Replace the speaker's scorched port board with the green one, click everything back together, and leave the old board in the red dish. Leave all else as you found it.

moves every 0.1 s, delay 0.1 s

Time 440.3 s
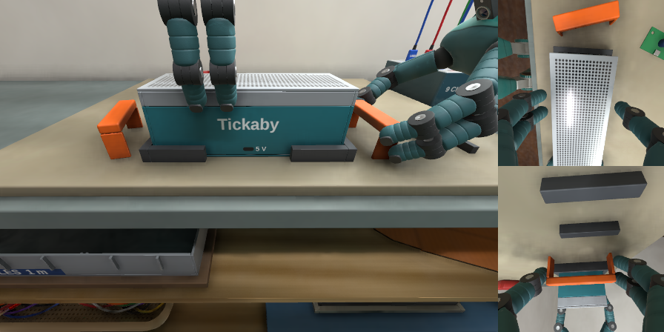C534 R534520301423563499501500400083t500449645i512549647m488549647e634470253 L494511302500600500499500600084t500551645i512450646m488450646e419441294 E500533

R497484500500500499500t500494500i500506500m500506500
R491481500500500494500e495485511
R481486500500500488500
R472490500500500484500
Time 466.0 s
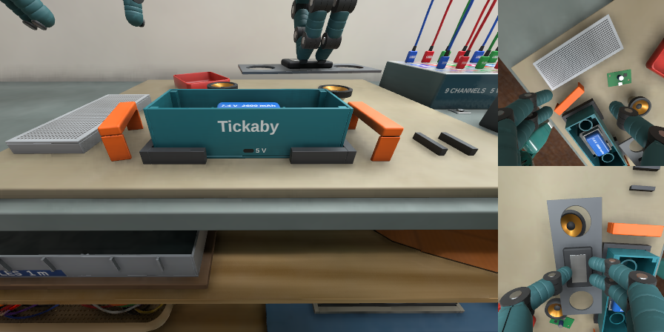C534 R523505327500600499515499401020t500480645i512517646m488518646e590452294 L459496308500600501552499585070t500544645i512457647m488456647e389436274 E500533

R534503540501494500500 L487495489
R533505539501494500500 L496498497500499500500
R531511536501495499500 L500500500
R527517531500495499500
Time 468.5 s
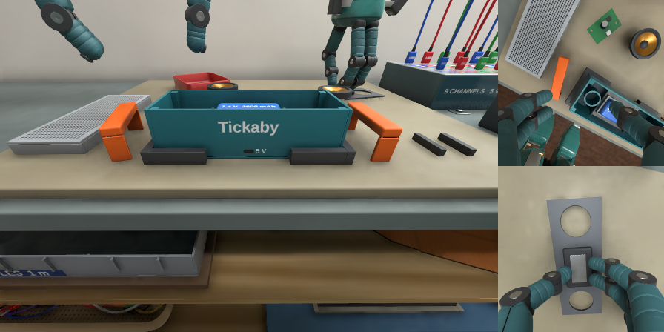C534 R542520351500600500527500404020t500480645i512517646m488518646e592461294 L484505303499600500593501538070t500544645i512457647m488456647e413441291 E500533

L542515499500527499500
L532512499500520499500
L517506500501511499500
L506502500500504500500
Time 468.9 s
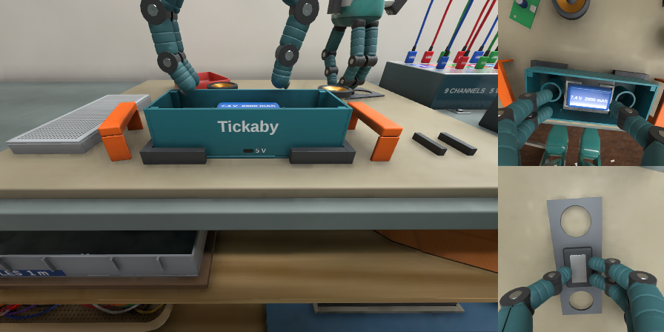C534 R542520351500600500527500404020t500480645i512517646m488517646e592461294 L500511302500600500600500502070t500544645i512457647m488456647e425445296 E500533

hold
hold
Rm500490497 L499507500501499499500
R500503500t500509497i500494498m500494498 L499514500
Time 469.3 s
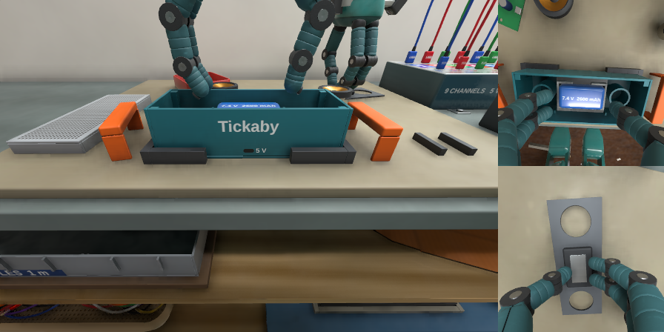C534 R542520351500600500527500404020t500480645i512517646m488517646e592461294 L501512302500600500600500501070t500544645i512457647m488456647e426446297 E500533

Rt500500499i500502500m500502500 L499515500
R500501500t500494501i500507501m500507501 L500510500
R500495500t500493501i500509501m500508501 L500506500
R500488500t500492501i500509501m500508501
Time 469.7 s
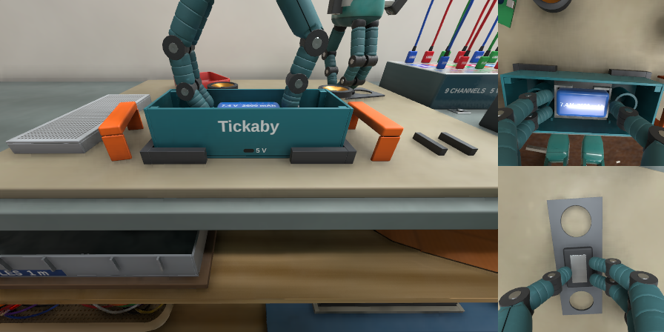C534 R542520351500600500527500404025t500478645i512520646m488521646e591460294 L500517301500600501600500502071t500544645i512457647m488456647e425448297 E500533

R500482500t500496500i500504500m500504500 L500502500
R500482500t500499500i500501500m500501500 Lm500501500
R500489500
Rt500501500
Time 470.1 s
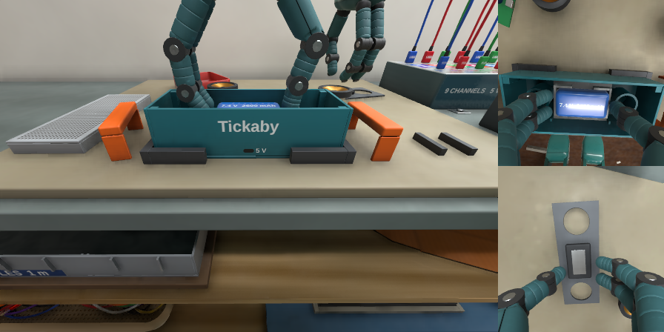C534 R542513351500600500527500404036t500473645i512526647m488526646e592457294 L501517302500600501600500501071t500544645i512457647m488456646e426448297 E500533

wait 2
Lt500491500i500508500m500509500
Lt500488500i500512500m500512500
Lt500501500i500512500m500512500
Lt500495500i500502500m500503500
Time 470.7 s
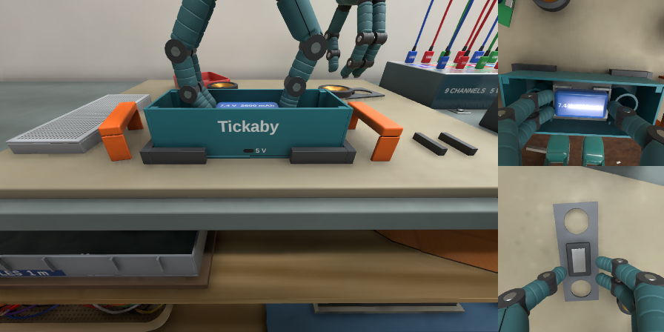C534 R542513351500600500527500404035t500473645i512526647m488526646e591457294 L501517301500600501600500501064t500541646i512460647m488460647e426448297 E500533

Lt500486498i500506499m500506499
Lt500478496i500508498m500509498
Li500510498m500511498
Lt500480496i500515498m500515498
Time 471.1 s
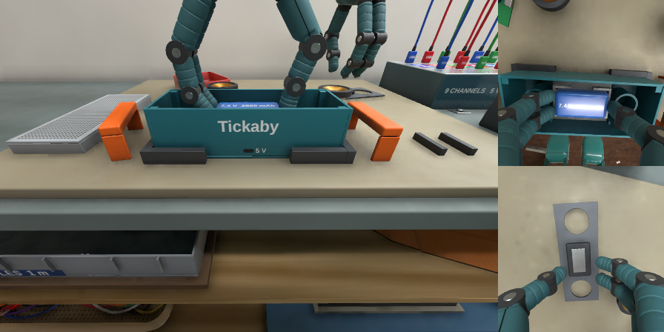C534 R542513351500600500527500404035t500473645i512526647m488526646e591457294 L501517301500600501600500501063t500540645i512460646m488460646e426448297 E500533

Lm500516498
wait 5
Rt500499500i500501500m500501500 L500499500
R500499500t500490500i500509500m500510500 L499489500
Rt500487500i500512500m500513500 L500477502
R500498500 L501473509
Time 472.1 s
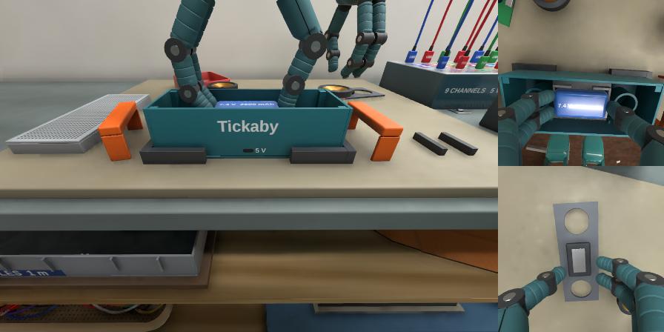C534 R542513351500600500527500404045t500468645i512530647m488530647e591457294 L500514301500600500600500502062t500540645i512460646m488460646e425446296 E500533

R500498497i500506500 L502477519
R501494486500497500500 L503489533
R503489472500495500500 L505501544
R505483459500493500500 L505508549
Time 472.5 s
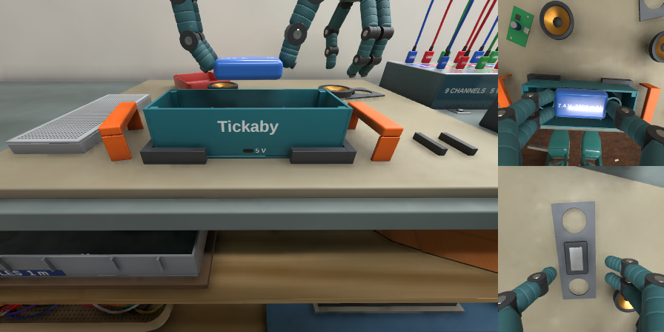C534 R543511346500600500530500404060t500461645i512538647m488538646e596455292 L501507312500600500600500502062t500540645i512460646m488460646e428445297 E500533

R505479452499493500500 L505508549e518507504
R504477449499492500500 L504508549500500500500
R504477449499492500500e526484479 L504508550
R505477449499492500500e523483479 L505510550
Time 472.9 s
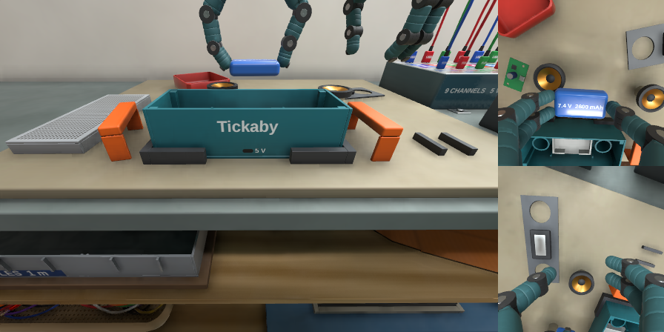C534 R545502326501600501540500408061t500460645i512538647m488538646e608450283 L503511333500600499600500502062t500540645i512460646m488460646e437449299 E500533

R505477450499492500500e519484480 L505511546
R504480457499493500500e516486482 L503517530
R503485467499494501500e511490486 L502521514
R501493482 L501517505
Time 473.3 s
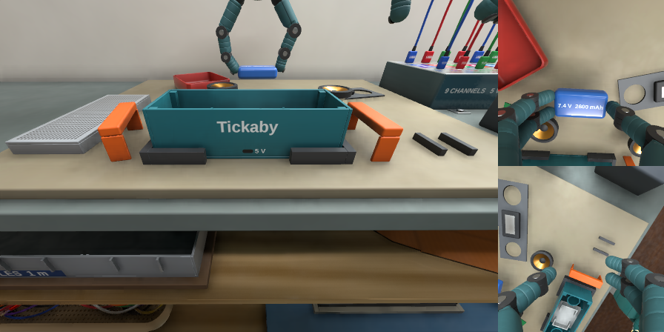C534 R547494307501600501549500413061t500460645i512538647m488538646e615444276 L504517349500600500600500501062t500540645i512460646m488460646e448455299 E500533

R500497494499499500500 L500505502500500500500
hold
hold
hold
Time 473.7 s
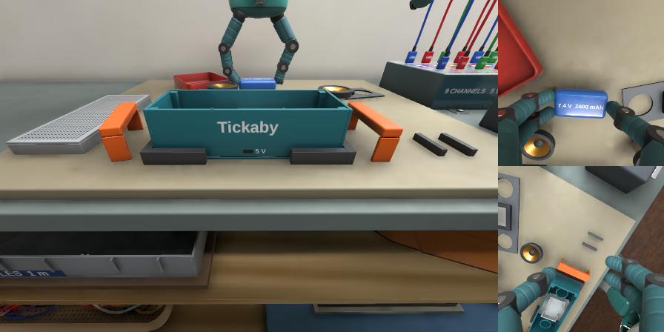C534 R547492304500600500551500414061t500460645i512538647m488538646e616444275 L504520350500600500600500501062t500540645i512460646m488460646e448456299 E500533

hold
hold
L501499499
hold
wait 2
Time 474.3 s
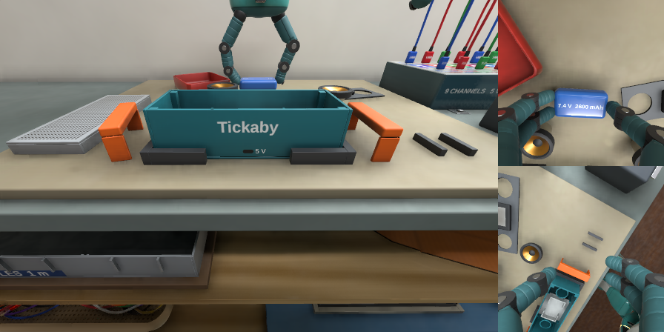C534 R547492304500600500551500414061t500460645i512538647m488538646e616444275 L505519349500600500600500501062t500540645i512460646m488460646e448456299 E500533

R485505499500491500500 L500504500
R470512498500481500500 L500508500
R458517498500473500500 L499510500
R453519498500469500500 L499508501
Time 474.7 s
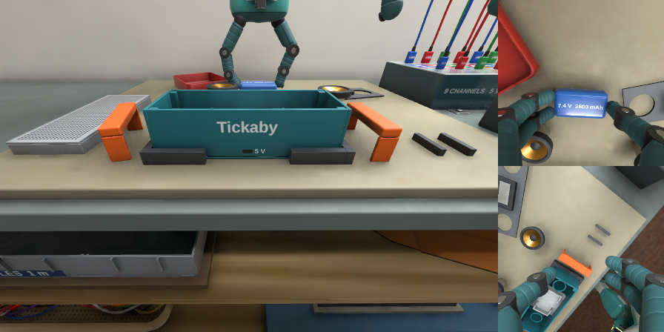C534 R536497303500600500570500429061t500460645i512538647m488538646e608447283 L505522349500600500600500501062t500540645i512460646m488460646e448457300 E500533

R450520497500467500500 L500505500
R450520497500467501500
R450520497500467501500e455513523
R451519497500468501500e456511519
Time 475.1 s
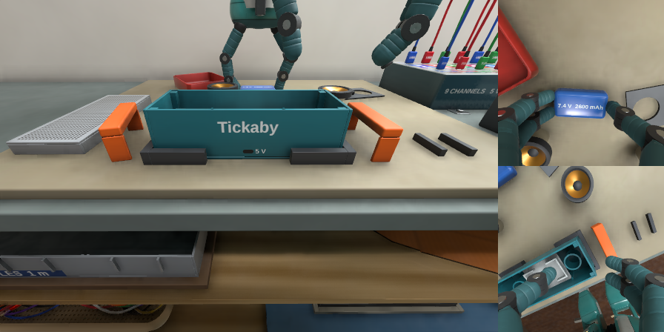C534 R515505302501600499595499470061t500460645i512538647m488538646e589453294 L504523349500600500600500501062t500540645i512460646m488460646e448458300 E500533

R458516497501473501500
R469512498501479501500
R483507499500489500500
R495502500500496500500
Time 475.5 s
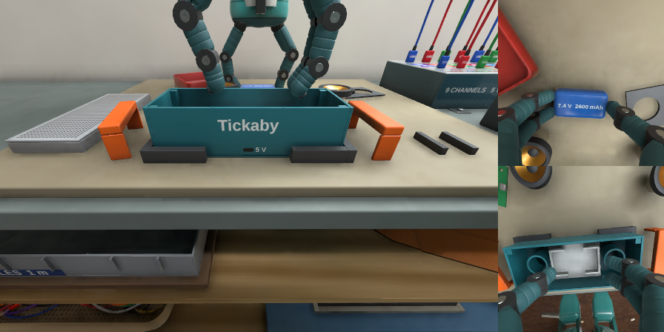C534 R501510301501600500600499501061t500460645i512538647m488538646e576456299 L505523349500600500600500501062t500540645i512460646m488460646e448458300 E500533

hold
hold
R500506500500501501500 Lt500486498i500511499m500512499
R499512501 L500500500t500495500i500504500m500504500
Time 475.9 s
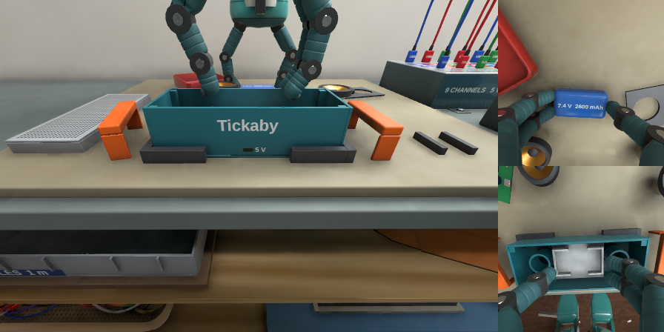C534 R501511301500600500600500502061t500460645i512538647m488538646e576456299 L504523349500600500600500501062t500540645i512460646m488460646e448458300 E500533

R500514501500501500500 Lt500501500i500499500m500499500
R500510500 Lt500502500i500498500m500498500
R500505500 L500500500t500503500i500497500m500497500
R500502500 L500498500t500503500i500497500m500497500
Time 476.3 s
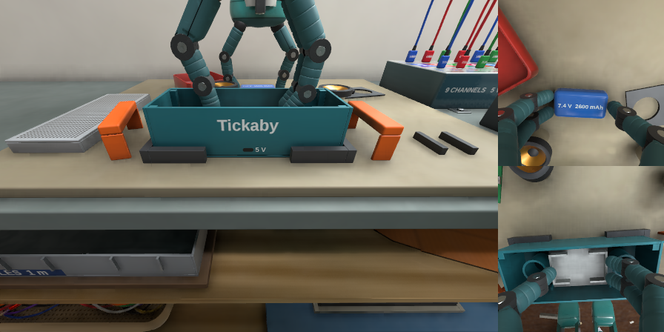C534 R501515301500600500600500501061t500460645i512538647m488539646e576459299 L505523349500600500600500501068t500542645i512458646m488458646e448458300 E500533

R500501500 L500493500
L500486500t500502500i500499500m500499500
L500482500
L500483500
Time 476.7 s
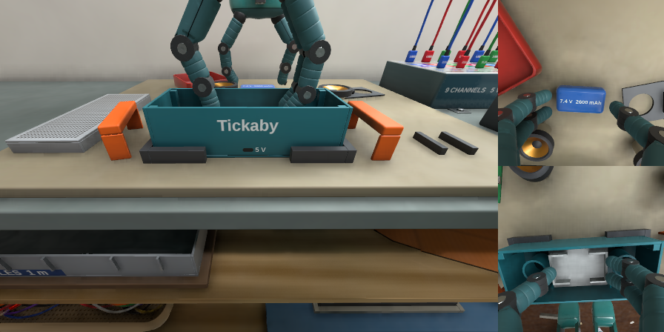C534 R501515301500600500600500501061t500460645i512539647m488539646e576459299 L505518349500600500600500501072t500545645i512456646m488456646e448455300 E500533

L500489500
hold
Rt500500501
hold
Rt500504500m500496500
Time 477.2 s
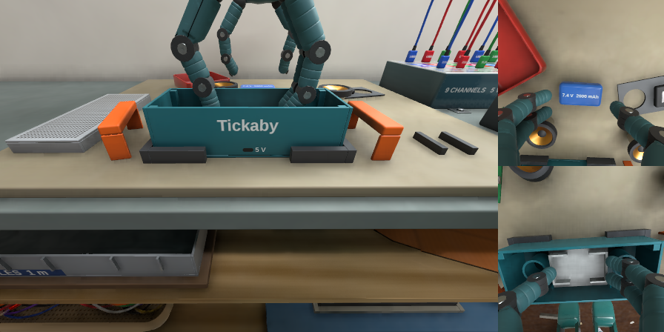C534 R501515301500600500600500501060t500461646i512539647m488538646e576459299 L505515349500600500600500501072t500545645i512456646m488456646e448454300 E500533

Rt500505500m500490500
Rt500505500m500495500
Rt500505500m500495500
Rt500503500i500498500m500498500
Rt500509498i500493499m500494499
Rt500515496i500489498m500489498
Rt500517496i500489498m500487498
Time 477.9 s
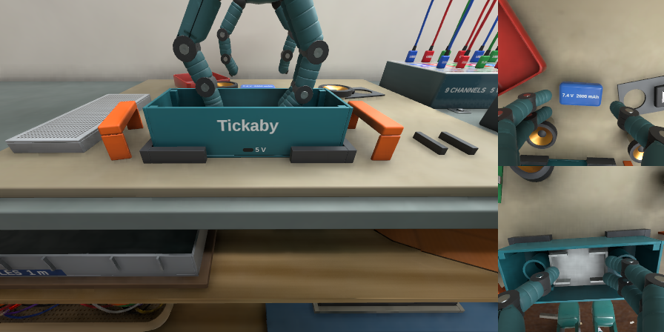C534 R501515301500600500600500501054t500464646i512536646m488535647e576459299 L505515349500600500600500501072t500545645i512456646m488456646e448454300 E500533

hold
hold
R500487500 L500494497500494500500t500491500i500509500m500509500
R501472500 L499488493500486500500t500488500i500512500m500512500
R502461500 L499489487500476500500t500488500i500512500m500512500
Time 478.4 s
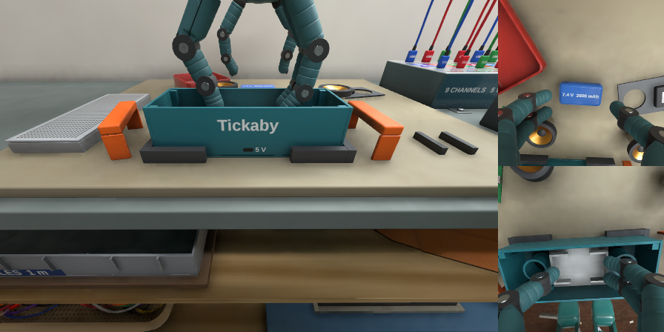C534 R501511301500600500600500501054t500464645i512536646m488536647e576456299 L505513348500600500600500508064t500541645i512460647m488460646e447452299 E500533

R506461500 L498495481500468500500t500488500i500512500m500512500
R521471500500500500500 L498498479500463500500t500488500i500512500m500512500
R537483500 L498498480499462500500t500488500i500512500m500512500
R549496500 L499499480499463500500t500488500i500512500m500512500
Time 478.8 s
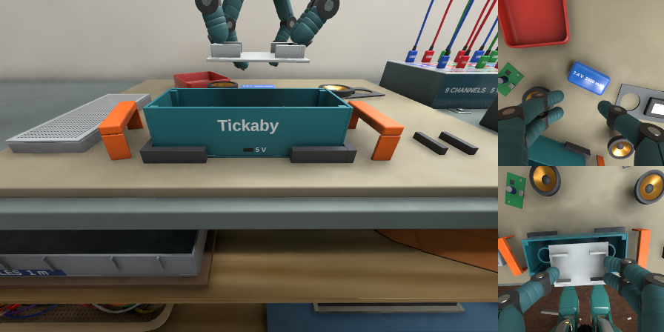C534 R507498301500600500600500501054t500464645i512536646m488536647e584449296 L504511341500600500585500552034t500526646i512475647m488474647e440449299 E500533

R555506500e551501478 L499498480499463500500t500497499i500502499m500502499
R556510500 L499498479499462500500t500492497i500506498m500506498
R554509500 L498498480500462500500t500499500i500501500m500501500
R546509500500499499500 L498499480500463500500t500493498i500506499m500505499
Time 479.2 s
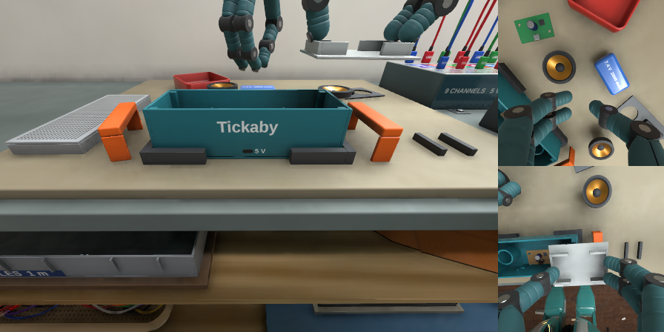C534 R530500301499600500600501501054t500464645i512536646m488536647e606451285 L503511332500600500545500589017t500516644i512483645m488482645e435446298 E500533

R536506500 L498498480499463500500t500489497i500509498m500509498e492489497
R519503500 L498498480499462500500t500501501i500501501m500501501
R506501500 L498498480499462500500t500500501i500500501m500500501
R500500500 L498498480499463500500t500506503i500497502m500497502
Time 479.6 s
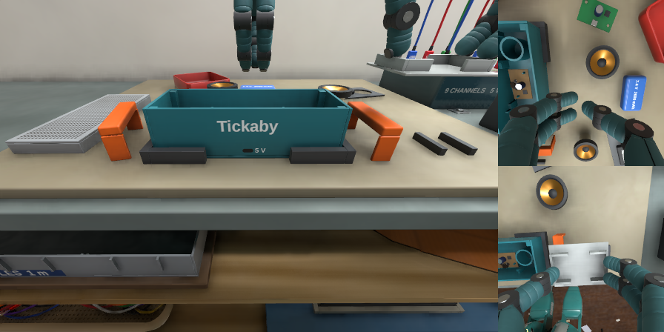C534 R543502301500600500600500502054t500465645i512536646m488536647e614451279 L503510324500600500492499600007t500511644i512487645m488487645e432441297 E500533

L498499480499463499500
L499498479500463500500t500503501
L498498480500462500500i500499500
L498498480499462500500
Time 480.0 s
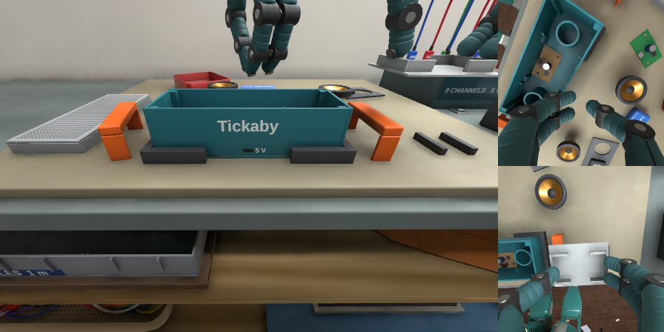C534 R543502301500600500600500502054t500465645i512536646m488536647e614451279 L502509315500600501441499581013t500515645i512486647m488485647e430437295 E500533

L498499480499463500500e498486495
L498499480499463500500
L499498480500464499500
L499501484500471500500
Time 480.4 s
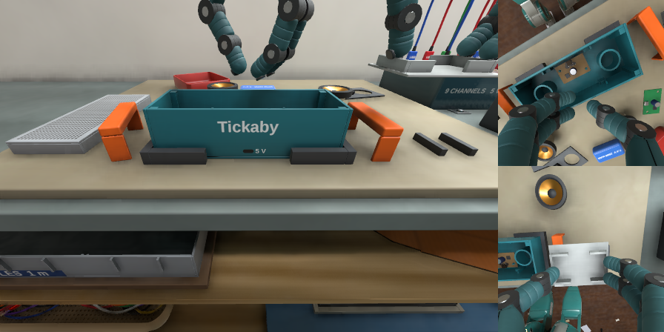C534 R543502301500600500600500501054t500465645i512536646m488536647e614452279 L501508306500600500407500538014t500516645i512485647m488485647e428432293 E500533

L499504488499479500500e502492498
Re500500500 L501507488498483500500e513469488
L501507488499484500500e529444475
L500513493500488500500e532453477
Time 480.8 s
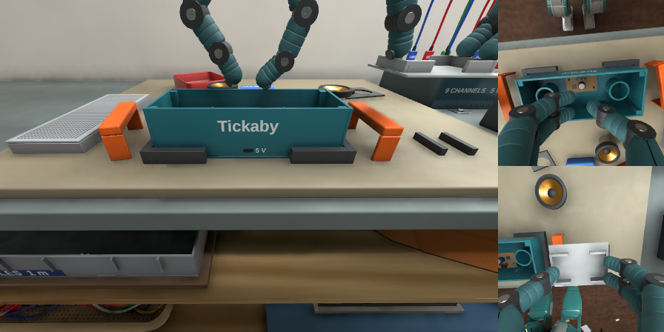C534 R543502301500600500600500501054t500465645i512536646m488536647e614451279 L501510301500600499400500507014t500516645i512485647m488485647e435419287 E500533

L499524498e526481490
L499522501e515498499
L499510501500500500500e506500500
hold
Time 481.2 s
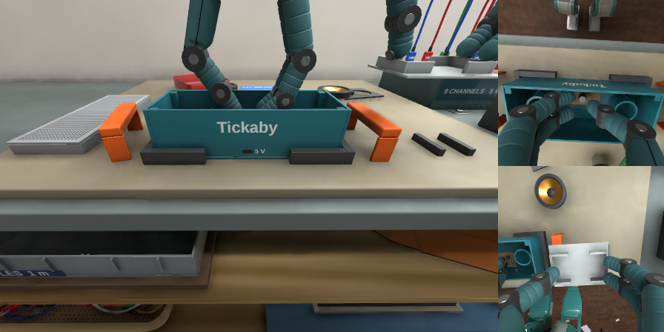C534 R543502301500600500600500501054t500465645i512536646m488536647e614451279 L501517300500600500400500499014t500516645i512485647m488485647e442414285 E500533

L500498499500500500500
hold
hold
hold
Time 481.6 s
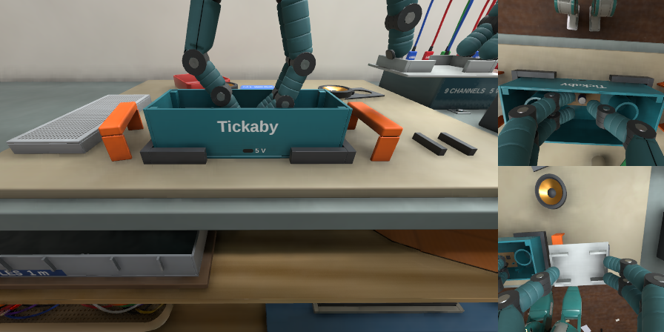C534 R543502301500600500600500501054t500465645i512536646m488536647e614451279 L501517300500600500400500499014t500516645i512485647m488485647e442414285 E500533

L500503502
L499507504500500499500
L499508504
L499507504
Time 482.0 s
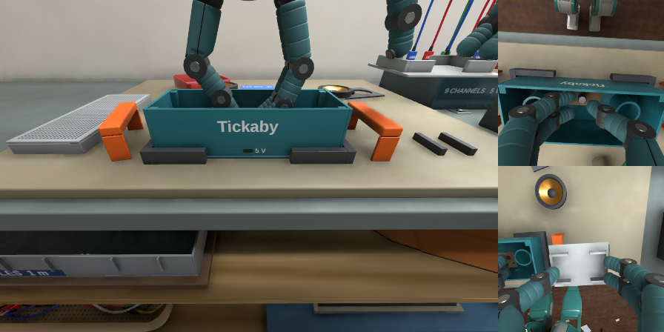C534 R543502301500600500600500501054t500465645i512536646m488536647e614451279 L500519301500600500400500499014t500516645i512485647m488485647e441415286 E500533

L499507502
L500508500
L500506500
hold
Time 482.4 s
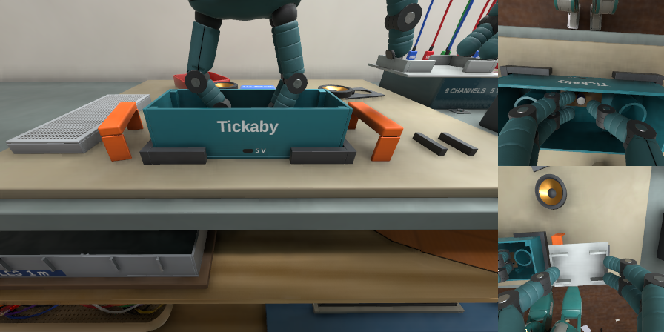C534 R543502301500600500600500501054t500465645i512536646m488536647e614451279 L500522302501600500400501499013t500515645i512485647m488485647e442417287 E500533

hold
Lt500497500i500504500m500504500
Lt500496500i500505500m500505500
Li500505500m500505500
Lt500501500i500505500m500505500
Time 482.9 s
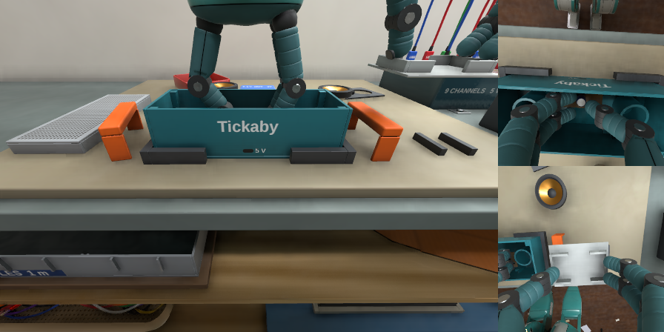C534 R543502301500600500600500501054t500465645i512536646m488536647e614451279 L500522302501600500400501499007t500513645i512488647m488488647e442417287 E500533

Li500500499m500505500
Lt500501500m500505500
Lt500497499i500503499m500501499
Lt500493498i500507498m500503498
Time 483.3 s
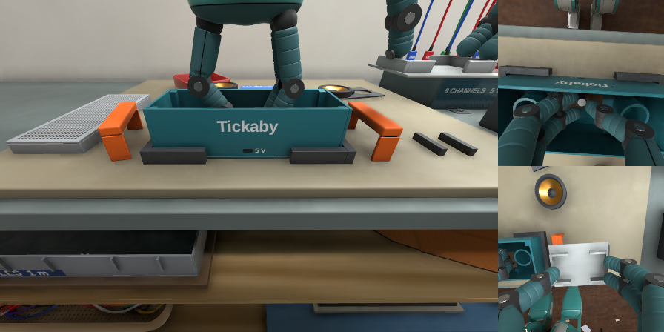C534 R543502301500600500600500501054t500465645i512536646m488536647e614451279 L500522302501600500400501499006t500514645i512488646m488494647e442417287 E500533

Lt500489496i500510497m500506497
Lt500489496i500511496m500506497
hold
hold
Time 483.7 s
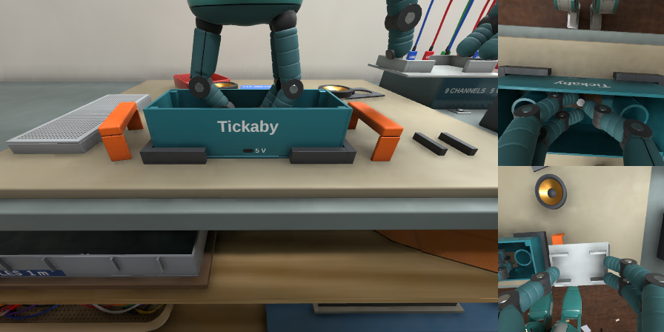C534 R543502301500600500600500501054t500465645i512536646m488536647e614451279 L500522302501600500400501499000t500511645i512489646m488499644e442417287 E500533

L500487500i500512496
L500474500
L499467502500502500500
L498468506500506500500t500495498i500510496m500499501
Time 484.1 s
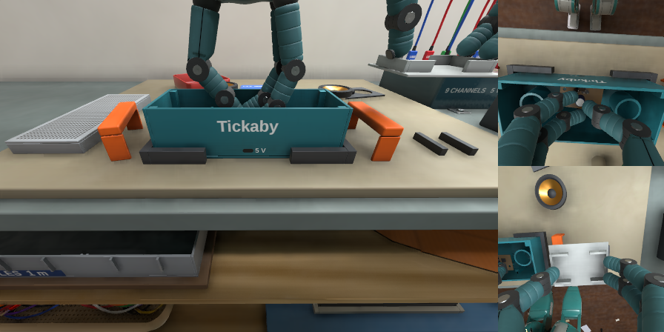C534 R543502301500600500600500501054t500465645i512536646m488536647e614451279 L500515302501600500400501499000t500510644i512489647m488499643e439413284 E500533

L494478516500517500500t500498499i500508497m500497502
L490489526501528500500
L488498533501534500500
L488501535500535500500t500496498
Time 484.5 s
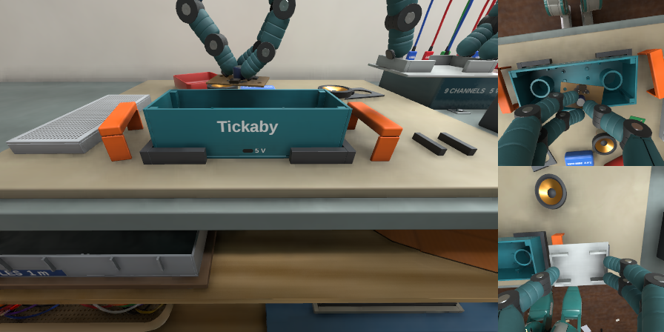C534 R543502301500600500600500501054t500465645i512536646m488536647e614451279 L497507310501600500404501529001t500512645i512489647m488497645e432417286 E500533

L487503534500536500500t500494498i500508497m500501499
L487503534501536500500t500493497i500509496m500502499
L487504534501536500500t500492497i500510496
L488504534501537500500t500491497i500511496m500503499
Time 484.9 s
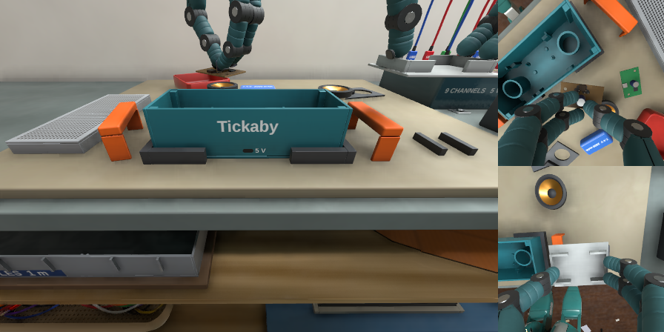C534 R543502301500600500600500501054t500465645i512536646m488536647e614451279 L491508324500600499431501573001t500511645i512489647m488498644e428426291 E500533

L488503534501537500500t500490496i500512495e499516507
L487503534501537500500t500491496m500502499
L487503534501536500500t500491496i500514494m500502499
L488504534501536500500
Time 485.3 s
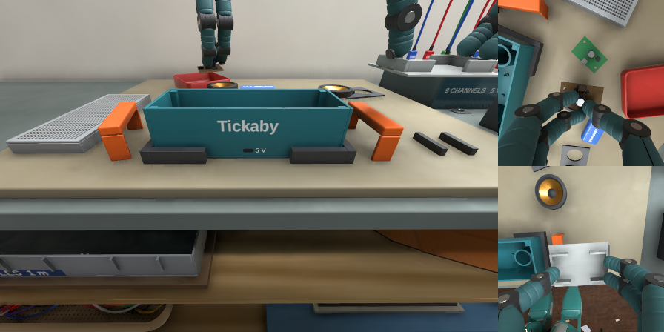C534 R543502301500600500600500501054t500465645i512536646m488536647e614451279 L486510339500600499479501598000t500510645i512489647m488499644e428434294 E500533

L488503534501537500500
L487503534501537500500
L487503534501536500500
L488505532501535500500
